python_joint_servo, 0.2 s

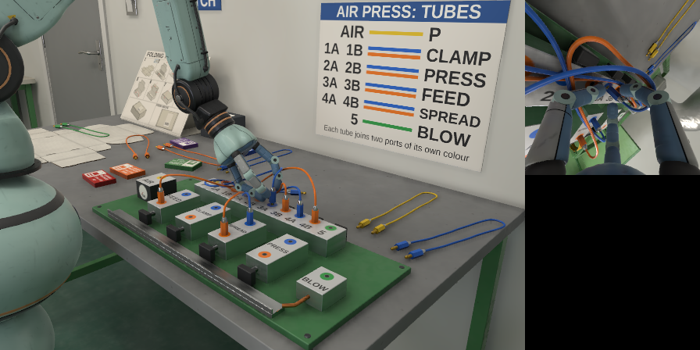R joints 21 36 128 77 -38 -9, 339 -310 64, 3 -68 -73, -4 -73 68, 26, tips 0 -20 146, 18 11 146, -19 11 147. Torso joints 292. Base. Camera -382 -778 406, 78 52 -34, 55 -83 0
arm.servo_j([0.370, 0.620, 2.233, 1.342, -0.655, -0.163])
arm.gripper.move(0.026)
arm.move_thumb(0.000, -0.020, 0.146)
arm.move_index(0.018, 0.011, 0.146)
arm.move_middle(-0.019, 0.011, 0.147)
torso.move(0.292)
base.move(0.000, 0.000, 0.000)

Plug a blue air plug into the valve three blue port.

arm.servo_j([0.392, 0.593, 2.228, 1.383, -0.604, -0.234])
arm.gripper.move(0.029)
arm.move_index(0.019, 0.012, 0.147)
arm.move_middle(-0.016, 0.009, 0.146)
